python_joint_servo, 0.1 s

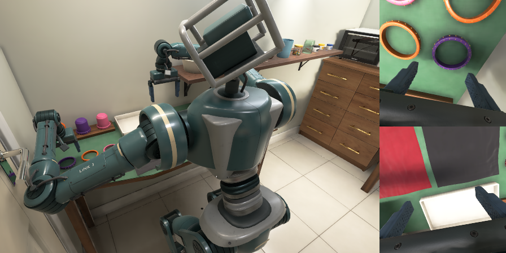R joints 108 7 -86 85 -73 97 -100, 414 43 965, 0 0 -100, 0 100 0, 110. L joints 13 67 -1 97 68 -88 8, 448 491 786, 29 -3 -96, -1 100 -3, 84. Torso joints 257. Base. Camera -389 379 1374, 72 -42 -55, -49 -87 2
right.servo_j([1.882, 0.120, -1.498, 1.487, -1.269, 1.702, -1.743])
right.gripper.move(0.110)
left.servo_j([0.225, 1.172, -0.023, 1.691, 1.192, -1.530, 0.135])
left.gripper.move(0.084)
torso.move(0.257)
base.move(0.000, 0.000, 0.000)

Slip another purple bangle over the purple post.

right.servo_j([1.883, 0.113, -1.498, 1.484, -1.268, 1.700, -1.739])
left.servo_j([0.215, 1.178, -0.015, 1.688, 1.197, -1.526, 0.129])
base.move(0.000, -0.001, 0.000)
